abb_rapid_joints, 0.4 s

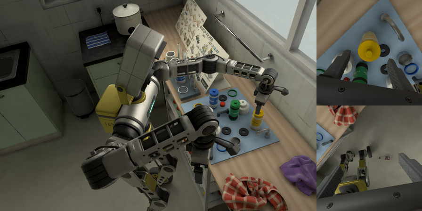R joints -16 138 44 92 -42 103 -147, 368 -270 479, 0 0 -100, 0 -100 0, 110. L joints 84 29 -77 51 -100 94 0, 595 266 181, 0 0 -100, -36 -93 0, 72. Torso joints 443. Base. Camera 412 -639 1158, -26 63 -74, 96 26 -12
T_ROB_R: MoveAbsJ [-16.2,138.1,43.8,91.8,-42.4,102.6,-146.6], vmax, fine, tool0;
T_ROB_R: g_MoveTo 110.0;
T_ROB_L: MoveAbsJ [84.2,29.0,-77.1,50.8,-100.5,94.5,-0.2], vmax, fine, tool0;
T_ROB_L: g_MoveTo 72.0;
Set_torso [443.2];
Set_base [0.0,0.0,0.0];

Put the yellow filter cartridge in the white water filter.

T_ROB_L: MoveAbsJ [84.0,28.8,-77.2,50.4,-100.5,94.1,-0.4], vmax, fine, tool0;
